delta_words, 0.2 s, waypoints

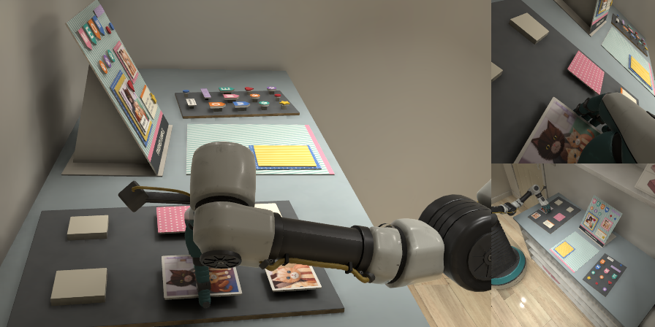R -45 477 726, 1 100 2, -16 -1 99, 96, tips 15 -12 123, 21 101 125, 4 99 125, -13 101 121, -28 94 107. Base. Camera 506, 1 39 92, 100 -4 0

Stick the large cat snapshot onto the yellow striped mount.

R right 5 up 19 away 19 tipaway 0 close 14t500510503i500495502m500496500r500499500l500500500 B500500500
